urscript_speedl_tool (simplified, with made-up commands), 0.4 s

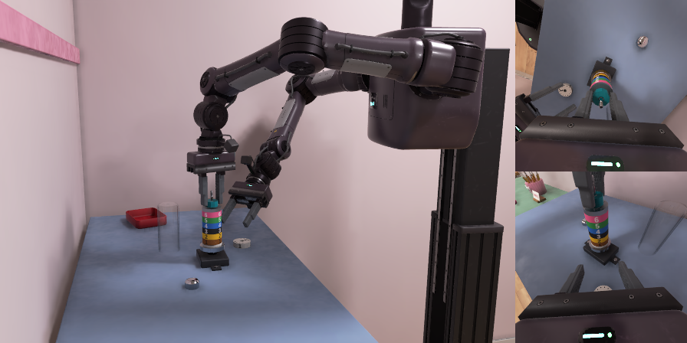R -58 371 1275, -42 57 -70, -86 0 51, 64. L -112 292 1181, 0 100 0, -84 0 -54, 31. Base. Camera 452, 0 18 98, 100 -1 0

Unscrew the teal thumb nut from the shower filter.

right: speedl(in_tool([0.000, 0.000, 0.000, 0.00, 0.00, 0.00]), a=5)
right: rq_move(106)
left: speedl(in_tool([-0.001, 0.000, -0.005, -0.01, -0.01, -2.03]), a=5)
left: rq_move(253)
set_base([0.000, 0.000, 0.000])
